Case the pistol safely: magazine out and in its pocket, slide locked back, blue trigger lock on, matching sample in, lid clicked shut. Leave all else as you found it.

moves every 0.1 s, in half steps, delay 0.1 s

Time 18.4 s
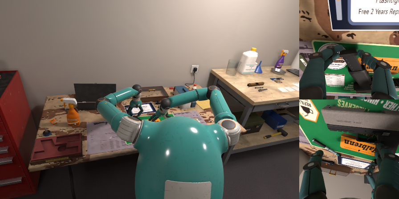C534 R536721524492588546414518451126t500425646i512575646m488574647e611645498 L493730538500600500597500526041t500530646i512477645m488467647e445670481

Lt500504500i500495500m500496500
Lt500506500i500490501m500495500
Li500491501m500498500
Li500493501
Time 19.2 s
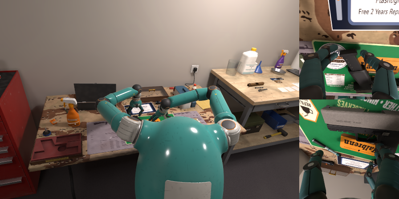C534 R536721524492588546414518451126t500425646i512574646m488574647e611645498 L493728538500600500597500526056t500537646i512464646m488463647e444669481

L504468493500478500500
L509486487500458500500
L513500482500446500500
Ri500488505 L513504480501442499500
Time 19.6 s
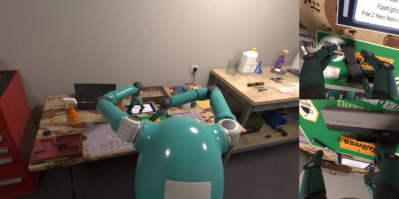C534 R536721524492588546414518451126t500425646i512574646m488574647e611645498 L495723535499600500586500551056t500537646i512464646m488463647e444668481

L511512483500452497500
L508520488499466499500
Ri500487504 L505530494
L501532501500496500500
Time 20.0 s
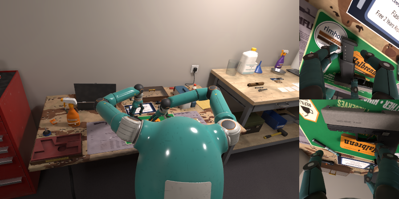C534 R536721524492588546414518451126t500425646i512574647m488574647e611645498 L497727532500600500570500572056t500537646i512464646m488463647e443671480

L497522503
L499510501
hold
R507524501
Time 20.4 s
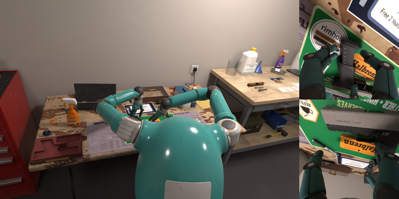C534 R536721524492588546414518451126t500425646i512574647m488574647e611645498 L497730532500600500569500572056t500537646i512464646m488464647e443672480

Lt500496500i500504500m500504500
Lt500488500i500512500m500512500
Lt500488500m500513500
Lt500488500i500512500m500513499
Lt500497499i500502500m500503499
Lt500491497i500507498m500508498
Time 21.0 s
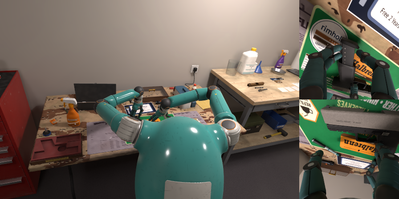C534 R536721524492588546415518451126t500425646i512574647m488574647e611645498 L497730532500600500569500572032t500525646i512476647m488476647e443672480

Ri500487503 Lt500483494i500512496m500513496
Lt500479492i500516495m500517495
L497500506
L480500522t500480492i500516495m500517494
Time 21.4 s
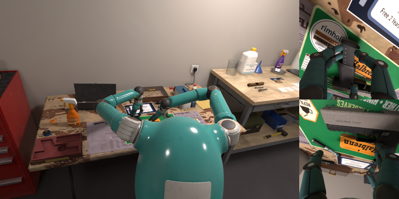C534 R536722524492588546414518451126t500425646i512574646m488574647e611645498 L497730532500600500569500572026t500522645i512478646m488478646e443672480

L461500540
Ri500488505 L451500547
R507522501 L452500546
R507512501 L459492541
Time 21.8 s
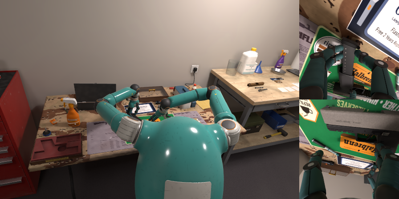C534 R536721524492588546414518451126t500425646i512574646m488574647e611645498 L487730541500600500569500572026t500522645i512478646m488478646e444671481

R507500501 L466478534
R506480500 L482456519
R504456498i500501500 L493436505
R518450492501502496500i500509497 L494422495500498500500
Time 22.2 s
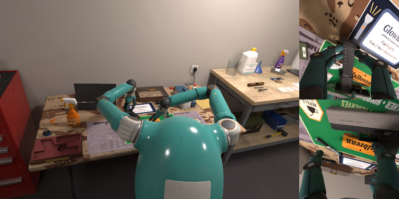C534 R537718524496588547415522452126t500425646i512563650m488574647e610643498 L483723546501600500569499572026t500522645i512479646m488478646e444668482

R535458486496506499500i500510497 L485422486499494501500
R561466478490512499500i500507497e553468489 L459450465499486501500
R582472470486516501500e570468483 L433482446500478500500e433480446
R593474464484516499500e587470477 L418496433500474500500
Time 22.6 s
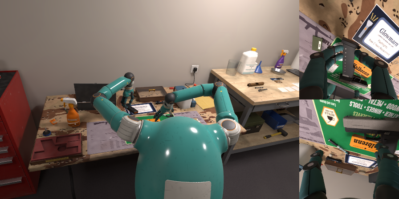C534 R550709519500591542412520457126t500425646i512573647m488574647e622635496 L474710539500600500562500579026t500522645i512479646m488478646e435660476

R597474462483518501500 L416496431500474500500
R602480460483518501500 L415504430499474499500
R602476463485518502500 L415500433499474499500
R600478462483518501500 L414502431499472499500
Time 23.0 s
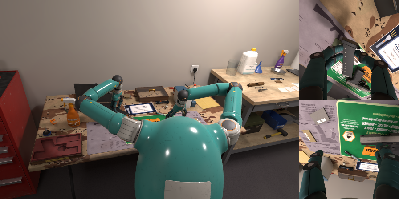C534 R572703511503595531407514467126t500425645i512574646m488574647e643630487 L455709524500600501545500589026t500522645i512479646m488478646e420654458

R599478463482518502500e589484438 L415500430499472499500
R599478463483518504500e588484428 L416500431499474499500
R600476462483518504500e584488420 L415500433499474501500
R600478462483518504500e580496413 L415500433499474501500
